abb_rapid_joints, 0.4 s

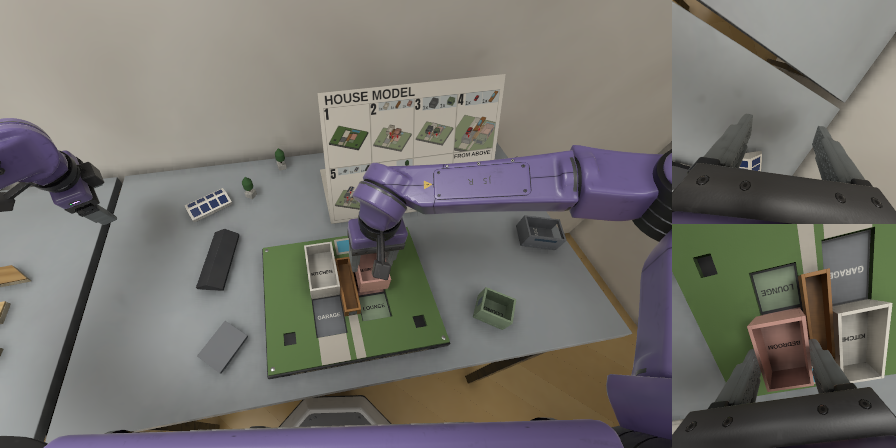R joints 102 34 69 114 68 86 -135, 417 -80 880, 0 0 -100, -13 99 0, 59. L joints 139 71 30 98 -74 -72 -17, 545 483 932, 31 16 -94, 81 46 35, 76. Torso joints 729. Base. Head -1 55. Camera 123 -1 1434, 57 -1 -82, -3 -100 0
T_ROB_R: MoveAbsJ [102.1,34.4,68.5,114.5,68.4,86.4,-134.7], vmax, fine, tool0;
T_ROB_R: g_MoveTo 59.3;
T_ROB_L: MoveAbsJ [138.6,71.3,29.5,97.5,-73.8,-71.9,-17.5], vmax, fine, tool0;
T_ROB_L: g_MoveTo 76.2;
Set_torso [728.5];
Set_base [0.0,0.0,0.0];
Set_head [-1.4,54.9];

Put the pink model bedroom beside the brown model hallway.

T_ROB_R: MoveAbsJ [101.5,33.9,68.1,114.2,67.8,85.4,-134.9], vmax, fine, tool0;
T_ROB_R: g_MoveTo 49.4;
